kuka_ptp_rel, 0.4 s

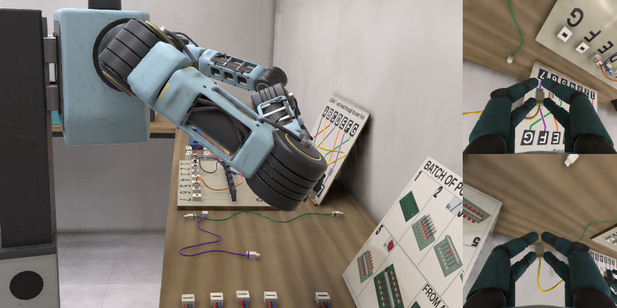R joints 49 38 -67 122 36 -87 -33, 459 -69 164, 47 14 -87, -27 96 0, 3, tips 19 -10 131, 19 10 131, -19 13 132, -19 -13 132. L joints 85 47 -99 96 55 -67 -15, 597 242 169, 48 14 -87, -28 96 0, 3, tips 19 10 131, 19 -10 131, -19 -13 132, -19 13 132. Torso joints 761. Base. Camera -80 -1059 509, 34 91 -24, 94 -34 3

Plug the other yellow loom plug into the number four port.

R: PTP_REL {A1 -0.03, A2 0.09, A3 0.04, A4 -0.03, A5 0.06, A6 0.11, A7 -0.07}
R: SET_middle({middle_x 0.0, middle_y -2.1, middle_z -1.1})
R: SET_ring({ring_x 0.0, ring_y 2.1, ring_z -1.1})
L: PTP_REL {A1 0.00, A2 -0.13, A3 0.00, A4 -0.11, A5 0.01, A6 -0.04, A7 0.00}
L: GRIP(3.8)
SET_base({forward -4.8, left 16.5, turn_left -0.79})
